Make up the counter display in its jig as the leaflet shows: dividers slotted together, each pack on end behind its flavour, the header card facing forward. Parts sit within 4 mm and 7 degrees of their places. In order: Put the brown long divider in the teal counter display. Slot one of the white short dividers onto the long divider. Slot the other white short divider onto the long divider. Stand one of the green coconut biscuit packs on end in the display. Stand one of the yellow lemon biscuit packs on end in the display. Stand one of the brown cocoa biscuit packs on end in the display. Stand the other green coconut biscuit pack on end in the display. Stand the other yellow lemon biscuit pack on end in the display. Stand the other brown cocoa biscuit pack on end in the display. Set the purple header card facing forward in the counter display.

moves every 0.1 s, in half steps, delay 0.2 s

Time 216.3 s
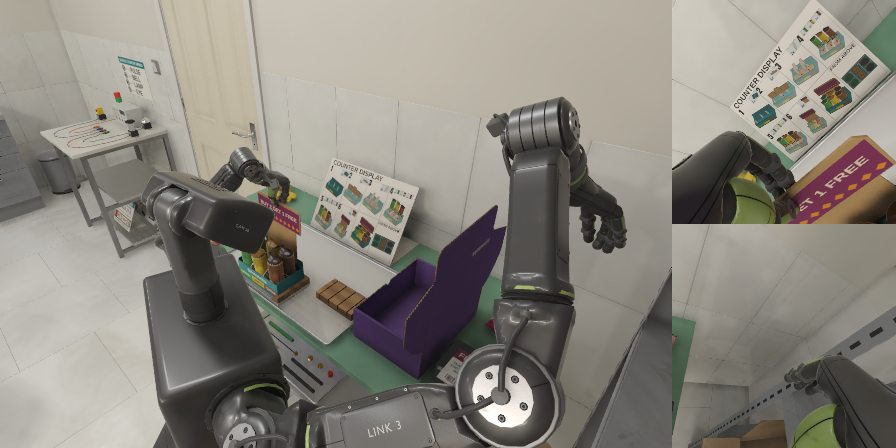C533 R582592372501600499596500528096t515488623i521606624m504606625r488607622l472605602e541592308 L450657523488597519432506427000t515460624i523446625m506446625r490457556l478459551e383658477

L497500500499500498500
L492504503498500497500
L489512506498500494500
L488520507498500494500
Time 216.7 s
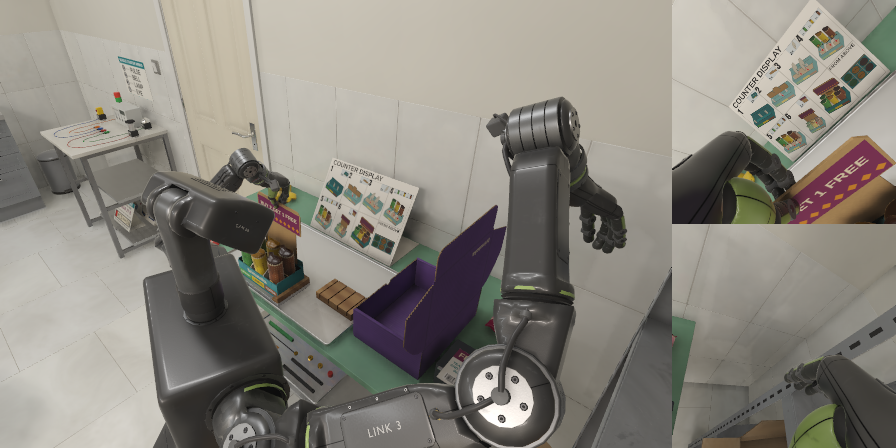C533 R582592372501600499596500528096t515488623i521606624m504606625r488607622l472605602e541592308 L449658523489598518432506427000t515460624i523446625m506446625r490457556l478459551e382659476

L490530503498500497500
L494538499499502498500
L498538497
L498532497
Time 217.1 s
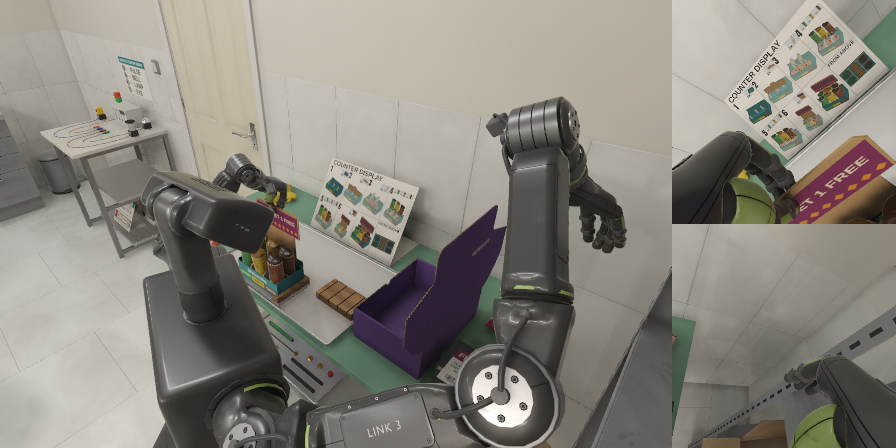C533 R582592372501600499596499528096t515488623i521606624m504606625r488607622l472605602e541592308 L447664525492598517432507427000t515460624i523446625m506446625r490457556l478459551e381664473

L499522496
L499512496
hold
L499498498
